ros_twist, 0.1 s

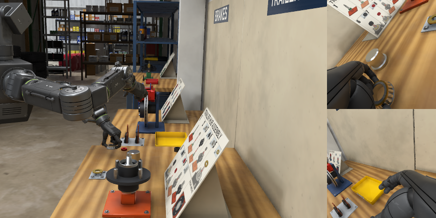R 523 -206 1104, 11 79 -61, 98 -18 -6, 61, tips 13 5 107, 20 79 107, 5 79 106, -9 34 55, -18 33 50. L 431 -187 872, 0 -6 -100, -49 87 -5, 26, tips 13 -13 91, 13 -66 91, 5 -38 53, -8 -34 48, -18 -34 44. Base. Camera -178 -1560 1368, 52 83 -21, 85 -53 2

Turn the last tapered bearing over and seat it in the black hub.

right_twist: {linear: {x: -0.002, y: -0.029, z: 0.012}, angular: {x: 0.27, y: 0.14, z: 0.00}}
right_gripper: {position: 0.067}
right_thumb: {thumb_x: 0.000, thumb_y: 0.013, thumb_z: 0.004}
right_index: {index_x: 0.000, index_y: 0.000, index_z: 0.000}
right_middle: {middle_x: 0.000, middle_y: 0.000, middle_z: 0.000}
right_ring: {ring_x: 0.000, ring_y: 0.000, ring_z: 0.000}
right_little: {little_x: 0.000, little_y: 0.000, little_z: 0.000}
left_twist: {linear: {x: 0.041, y: -0.003, z: 0.116}, angular: {x: -0.63, y: -0.01, z: 0.00}}
left_gripper: {position: 0.011}
left_thumb: {thumb_x: 0.000, thumb_y: 0.000, thumb_z: 0.000}
left_index: {index_x: 0.000, index_y: 0.000, index_z: 0.000}
left_middle: {middle_x: 0.000, middle_y: 0.000, middle_z: 0.000}
left_ring: {ring_x: 0.000, ring_y: 0.000, ring_z: 0.000}
left_little: {little_x: 0.000, little_y: 0.000, little_z: 0.000}
cmd_vel: {linear: {x: 0.000, y: 0.000}, angular: {z: 0.00}}
